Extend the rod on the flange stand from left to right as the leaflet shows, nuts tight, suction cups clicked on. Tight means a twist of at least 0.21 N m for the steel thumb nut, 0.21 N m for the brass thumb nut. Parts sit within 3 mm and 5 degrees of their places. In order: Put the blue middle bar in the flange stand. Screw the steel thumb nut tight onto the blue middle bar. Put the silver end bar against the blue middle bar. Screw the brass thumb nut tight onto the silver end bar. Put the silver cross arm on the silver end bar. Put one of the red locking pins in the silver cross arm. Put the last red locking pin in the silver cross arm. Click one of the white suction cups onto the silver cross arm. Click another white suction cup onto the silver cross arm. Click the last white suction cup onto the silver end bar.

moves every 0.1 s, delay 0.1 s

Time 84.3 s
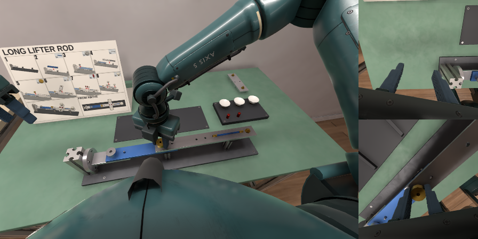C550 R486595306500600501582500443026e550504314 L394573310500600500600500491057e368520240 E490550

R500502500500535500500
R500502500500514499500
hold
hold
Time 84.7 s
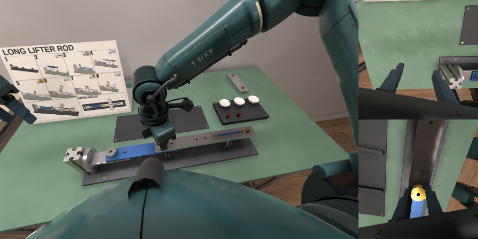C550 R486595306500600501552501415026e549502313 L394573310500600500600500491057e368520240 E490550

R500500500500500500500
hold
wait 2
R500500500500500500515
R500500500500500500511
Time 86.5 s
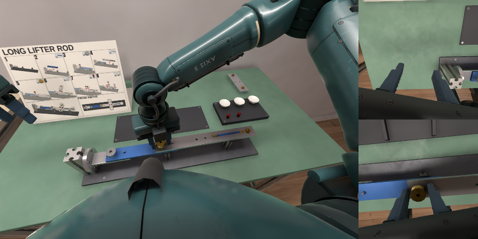C550 R487596306501600501588499547037e553511317 L394573310500600500600500491057e368520240 E490550

R500500500500447500500
R500500500500447500500
R500500500499447500500
R500500500499448500500
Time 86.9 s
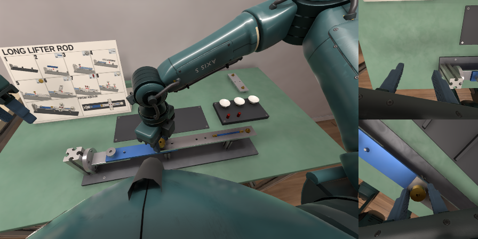C550 R487595306501600501529499596037e555515319 L394573310500600500600500491057e368520240 E490550

R500501500500448500500e502505502
R500500500500447500500
R500500500500447500500
R500500500500447500500
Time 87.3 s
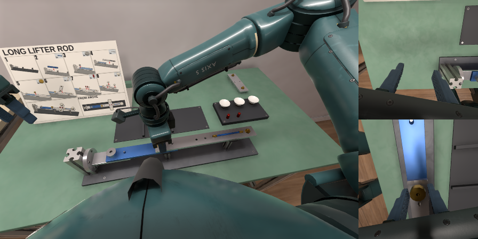C550 R487596306501600501453499588037e556518320 L394573310500600500600500491057e368520240 E490550

R500500500500447500500
R500500500500447500500e503503501
R500500500499448500500
R500500501500448500500
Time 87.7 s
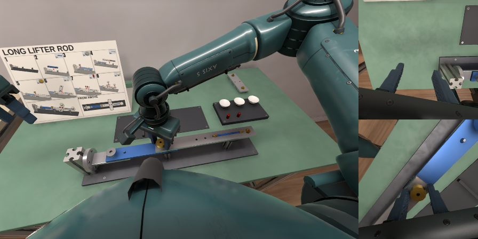C550 R487596306500600501404500529037e557520320 L394573310500600500600500491057e368520240 E490550

R500500501500447500500
R501500500500447500500
R500500500500448500500e500502500
R500500500500447499500
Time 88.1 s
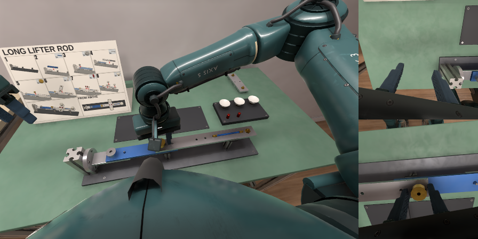C550 R487596306500600501412500453037e558523321 L394573310500600500600500491057e368520240 E490550

R500500500500447499500
R500500500500447500500
R500500500500452500500
R500500500500471500500
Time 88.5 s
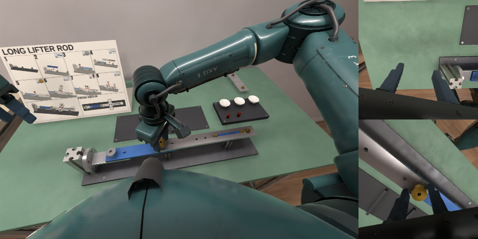C550 R487596306501600501474501403037e558525321 L394573310500600500600500491057e368519240 E490550

R500500500
hold
hold
R500500500500500500463
hold
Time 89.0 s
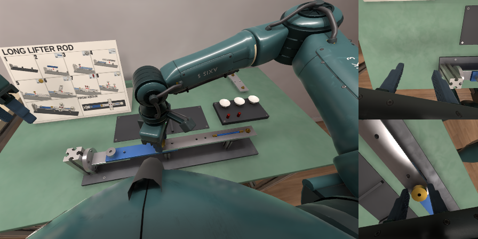C550 R487595306500600501477501403037e558525321 L394573310500600500600500491057e368519240 E490550

hold
hold
hold
hold
R500500502500505500500
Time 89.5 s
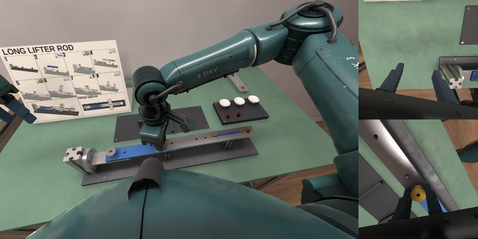C550 R487596306500600501477501403026e558525321 L394573310500600500600500491057e368520240 E490550

R500500502500524500500e498495499
R500500502500544500500
R500500502500552500500
R500500502500553500500
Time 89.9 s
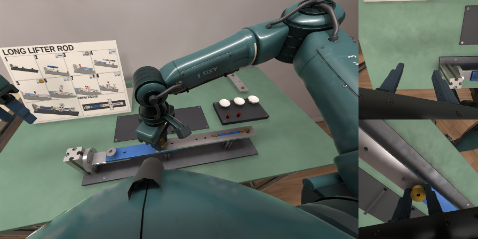C550 R487596306500600501432501427026e558523321 L394573310500600500600500491057e368520240 E490550

R500500502500554500500
R501500502500554500500e500494499
R501500502500554500500
R501500502500554500500
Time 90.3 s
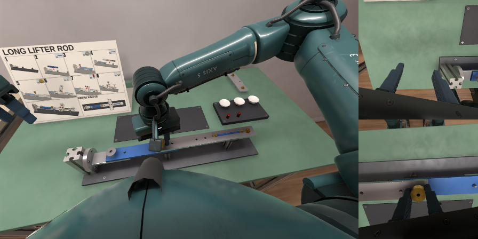C550 R487596306500600501401500487026e557522321 L394573310500600500600500491057e368520240 E490550

R501500502501553500500e498493498
R501500502501553500500
R501500502500554500500
R501501502500554500500
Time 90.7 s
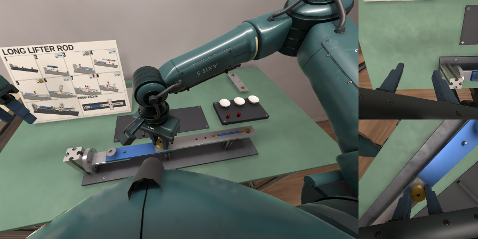C550 R487595306500600501427499568026e557519320 L394573310500600500600500491057e368520240 E490550

R501501502501554500500e497491498
R502501501501554499500
R502501501500554499500
R502501501500554500500
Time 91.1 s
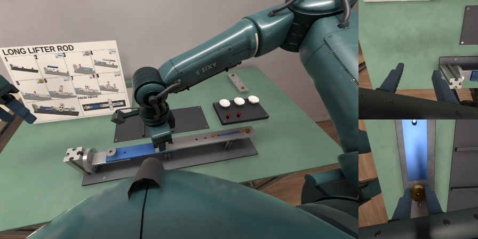C550 R486596306500600501497499600026e556517319 L394573310500600500600500491057e368520240 E490550

R502501501501553499500e496490497
R502501501500553499500
R502501500500554499500
R502501500500554499500
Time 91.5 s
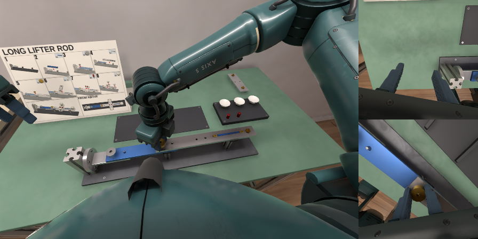C550 R486596306500600501561499580026e555513318 L394573310500600500600500491057e368520240 E490550

R502501500500554499500
R502501500500554499500e495489496
R502501500500553499500
R501501500500553499500
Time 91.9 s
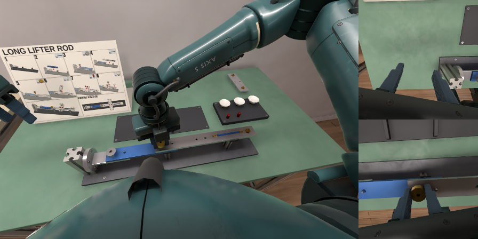C550 R486596306500600501599500513026e553509317 L394573310500600500600500491057e368520240 E490550

R501501500500554499500
R501501500500554499500
R501501500500552499500
R501501500500547499500
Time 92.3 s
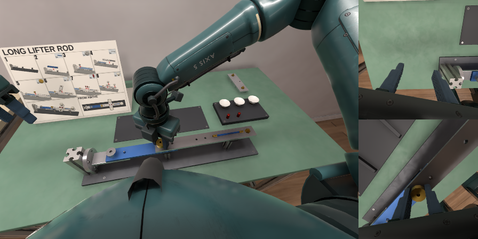C550 R486596306500600501579501438026e551505315 L394573310500600500600500491057e368520240 E490550

R501501500500529499500
hold
hold
R501501500500500499515
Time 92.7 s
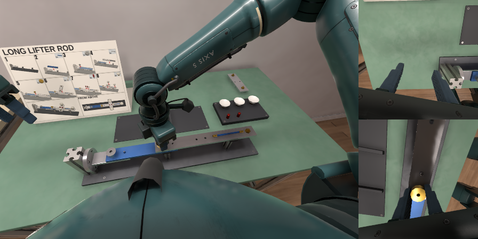C550 R486596306500600501553501415026e551504314 L394573310500600500600500491057e368520240 E490550

R501501500500500499511
hold
hold
hold
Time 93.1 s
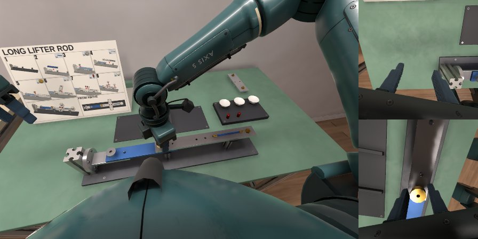C550 R487596306501600501553500415037e550504314 L394573310500600500600500491057e368520240 E490550

R500500500500486500500
R500500500500465500500
R500500500500452500500
R500500500500448500500e504508504
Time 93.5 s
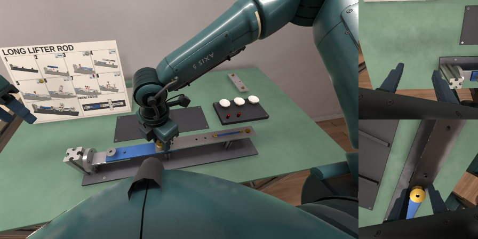C550 R487596306501600501583500445037e552507316 L394573310500600500600500491057e368520240 E490550

R500500500499447500500
R500500500499447500500
R500500500500448500500
R500500500500448500500
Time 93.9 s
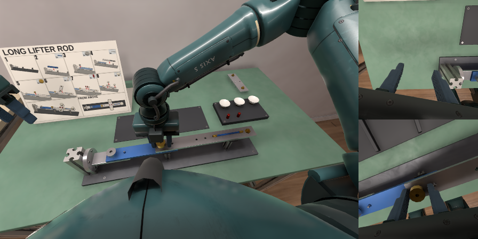C550 R487596306501600501598499520037e553511317 L394573310500600500600500491057e368520240 E490550

R500500500500447500500e503507502
R500500500500447500500
R500500500500447500500
R500500500499448500500
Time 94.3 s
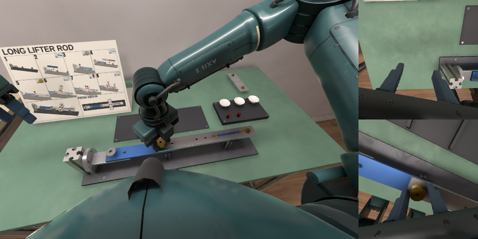C550 R487596306501600502555498584037e555514318 L394573310500600500600500491057e368520240 E490550

R500500500499448500500e503506502
R500500501500447500500
R500500500500447500500
R500500500500447500500
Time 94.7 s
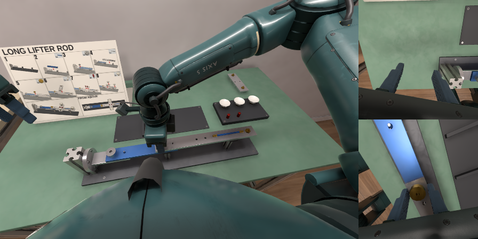C550 R487596306501600502480499598037e556517319 L394573310500600500600500491057e368520240 E490550

R500500500500447500500e501504501
R500500500500447500500
R500500500500448500500
R500500500499448500500
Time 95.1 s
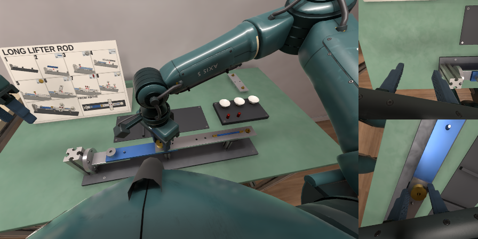C550 R487596306500600502417499555037e557520320 L394573310500600500600500491057e368520240 E490550

R500500500499448500500
R500500500500447500500e499503500
R500500500500447500500
R500500500500447500500
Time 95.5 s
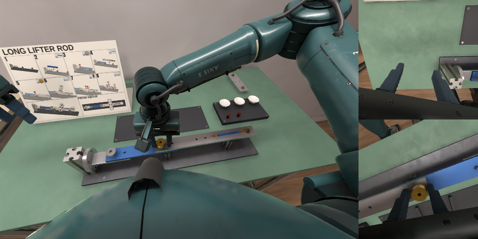C550 R487596306500600501402500480037e558522320 L394573310500600500600500491057e368520240 E490550

R500500500500461500500
R500500500500482500500
hold
hold
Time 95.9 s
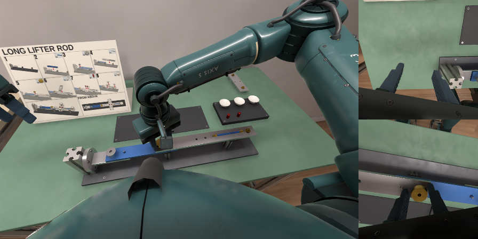C550 R487596306500600501415500447037e558523321 L394573310500600500600500491057e368519240 E490550

R500500500500500500463
hold
hold
hold
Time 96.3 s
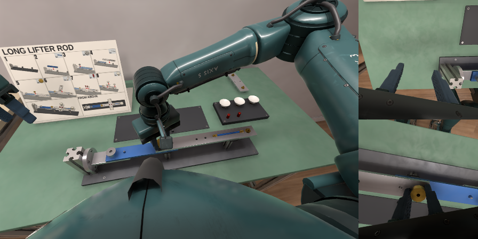C550 R487596306500600501415500447026e558523321 L394573310500600500600500491057e368519240 E490550

R502500501
R502500501501514499500
R502500501500535499500
R502500501500549499500e499493499
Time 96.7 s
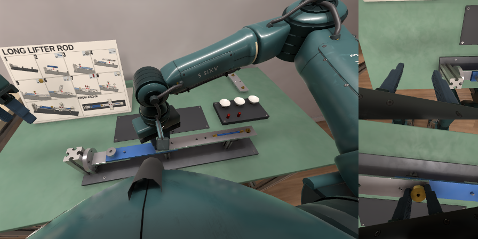C550 R487596306500600501403500477026e558523321 L394573310500600500600500491057e368520240 E490550

R502500501500553499500
R502501501500554499500
R502501501500554499500
R502501501500554499500e497492498
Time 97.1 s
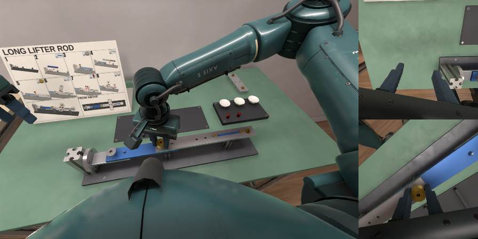C550 R487596306500600501410499544026e557521320 L394573310500600500600500491057e368520240 E490550

R502501501500554499500
R502501501500554499500
R502501501500554499500
R502501501499554499500
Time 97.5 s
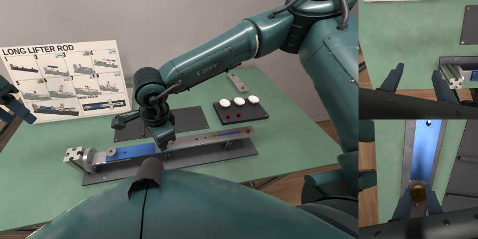C550 R486596306500600501468499595026e556518320 L394573310500600500600500491057e368520240 E490550

R502501501499553500500e499492498
R502501500500553500500
R502501500500554499500
R502501500500554499500
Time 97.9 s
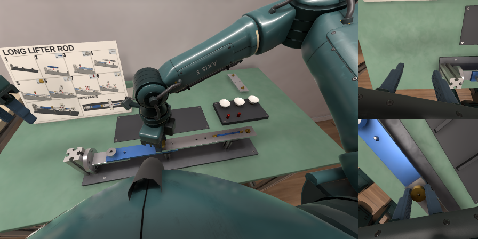C550 R486596306500600501553499585026e555515319 L394573310500600500600500491057e368520240 E490550

R502501500500554499500
R502501500500554499500e497491497
R502501500499553500500
R502501500499553500500
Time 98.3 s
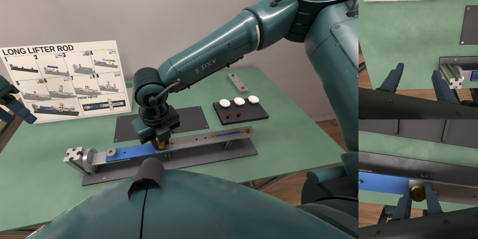C550 R487596306500600501595500532026e554512318 L394573310500600500600500491057e368520240 E490550

R502501500500554500500e495490496
R501501499500554500500
R501501499500554500500
R501501500500554500500
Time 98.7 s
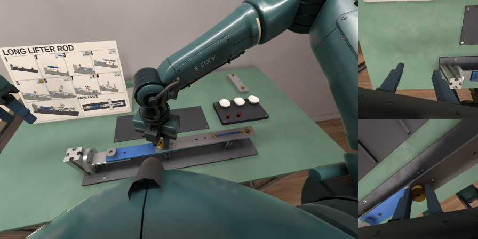C550 R486596306500600501589501455026e552508316 L394573310500600500600500491057e368520240 E490550

R501502500500553500500e494488494
R501502500500539500500
R501501500500518500500
hold
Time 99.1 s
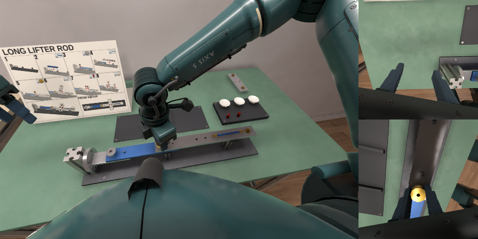C550 R487596306500600501553501415026e550504314 L394573310500600500600500491057e368520240 E490550

hold
R501501500500500500515
R501501500500500500511
R500501500
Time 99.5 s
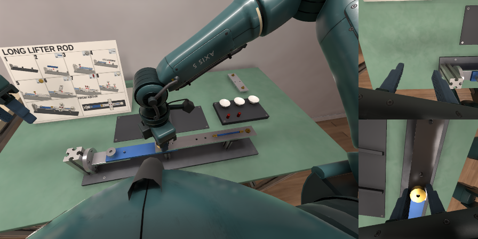C550 R487596306500600501552501415037e550504314 L394573310500600500600500491057e368520240 E490550

hold
hold
R499500500500486500500
R499500500500465500500
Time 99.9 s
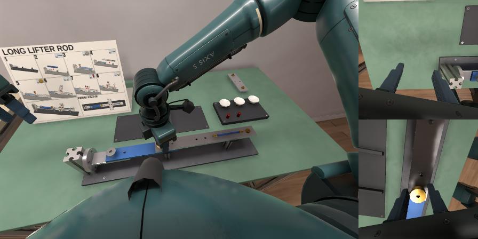C550 R487596306500600501559501419037e550504315 L394573310500600500600500491057e368520240 E490550

R500500500500452500500
R501500500500448500500
R500500500500447500500
R499500500500447500500
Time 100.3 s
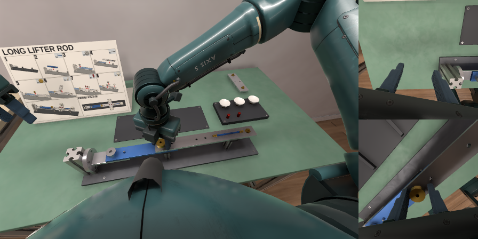C550 R487596306500600501598500480037e553509317 L394573310500600500600500491057e368520240 E490550

R500500500500447500500
R500500500500447500500e502505502
R500500500500447500500
R500499500500447500500
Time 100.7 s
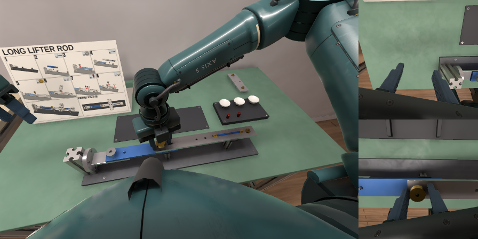C550 R487596306500600501577499564037e554513318 L394573310500600500600500491057e368520240 E490550

R500500500500448500500
R500500500500448500500
R500500500500447500500
R500500500500447500500
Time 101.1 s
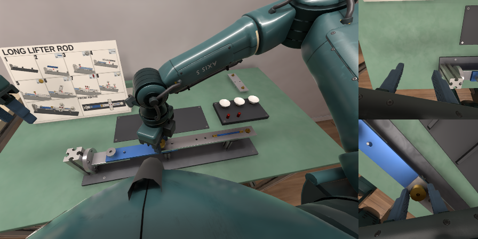C550 R487596306500600501510499600037e556517319 L394573310500600500600500491057e368520240 E490550

R500500500500448500500e501504501
R500500500500448500500
R500500500500447500500
R500500500500447500500
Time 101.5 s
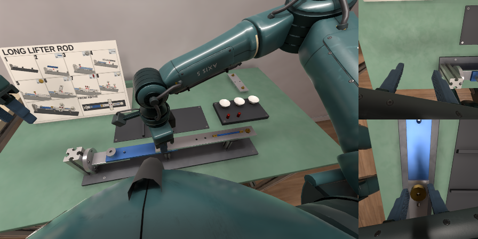C550 R487596306500600501444499583037e556519320 L394573310500600500600500491057e368520240 E490550

R500500500500447500500
R500500500500447500500e502504501
R500500500500448500500
R500500500500448500500
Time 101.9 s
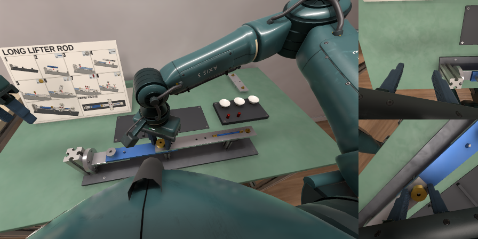C550 R487596306500600501402500520037e557521320 L394573310500600500600500491057e368520240 E490550

R500500500500447499500
R500500501500447499500e501502501
R500500500500461500500
R500500500500482500500
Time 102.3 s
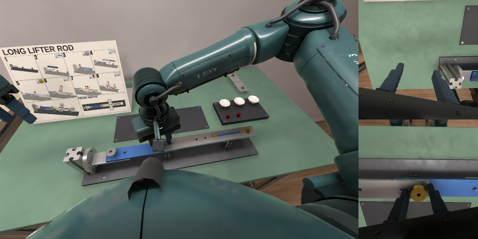C550 R487596306500600501413501451037e557523321 L394573310500600500600500491057e368520240 E490550

hold
hold
R500500500500500500463
hold
hold
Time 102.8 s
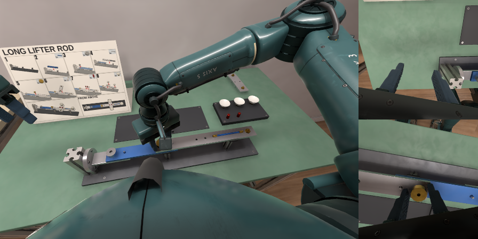C550 R487596306500600501415501447032e557523321 L394573310500600500600500491057e368520240 E490550

hold
R501500500500501500500
R501500500500514500500
R501501500500534500500
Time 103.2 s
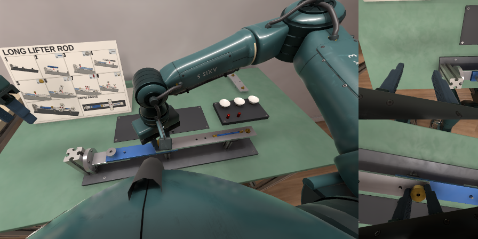C550 R487596306500600501414501450026e557523321 L394573310500600500600500491057e368520240 E490550

R501501500500547500500
R501501500500551500500e500494499
R501501500500552500500
R501501500500552500500
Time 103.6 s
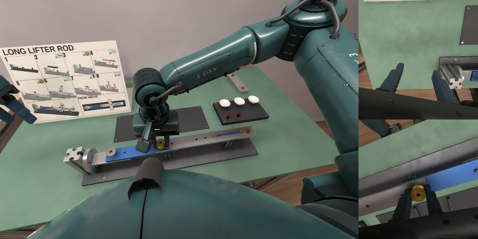C550 R487596306500600501403500524026e557521320 L394573310500600500600500491057e368520240 E490550

R501501500500552500500
R501501500500552500500e497493498
R501501500500552500500
R501501500500552500500
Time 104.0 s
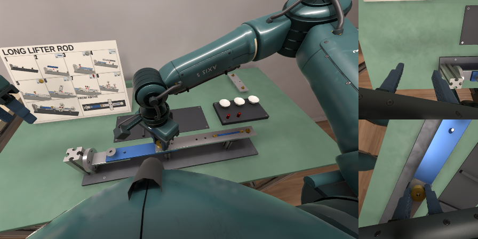C550 R487596306500600501439499579026e556519320 L394573310500600500600500491057e368520240 E490550

R501501500500552500500
R501501500500552500500e498493498
R501501500500551500500
R501501500500552500500
